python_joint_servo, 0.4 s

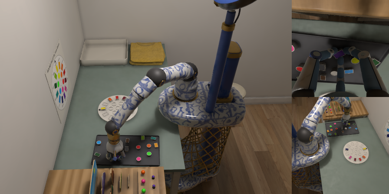R joints -50 59 -16 79 19 45 54, 483 359 21, 0 0 -100, 90 -44 0, 20, tips 0 -17 147, 15 9 147, -16 10 147. Torso joints 574. Base. Camera 347 1234 1262, -3 -74 -67, -100 4 0
arm.servo_j([-0.873, 1.032, -0.274, 1.371, 0.336, 0.780, 0.944])
arm.gripper.move(0.020)
arm.move_thumb(0.000, -0.017, 0.147)
arm.move_index(0.015, 0.009, 0.147)
arm.move_middle(-0.016, 0.010, 0.147)
torso.move(0.574)
base.move(0.000, 0.000, 0.000)

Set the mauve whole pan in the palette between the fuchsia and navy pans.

arm.servo_j([-0.875, 1.021, -0.276, 1.374, 0.333, 0.789, 0.945])
arm.gripper.move(0.005)
arm.move_thumb(0.000, -0.012, 0.145)
arm.move_index(0.010, 0.006, 0.145)
arm.move_middle(-0.010, 0.005, 0.143)
